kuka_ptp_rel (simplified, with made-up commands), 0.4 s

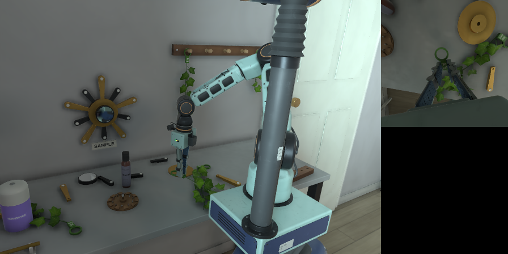R joints 44 49 72 125 -63 55 -143, 419 83 82, 3 0 -100, 49 -87 2, 16. Torso joints 393. Base. Camera -498 604 635, 81 -49 -32, -50 -86 5

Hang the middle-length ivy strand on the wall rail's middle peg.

PTP_REL {A1 19.86, A2 -11.81, A3 17.55, A4 5.92, A5 2.47, A6 -4.33, A7 0.40}
GRIP(12.7)
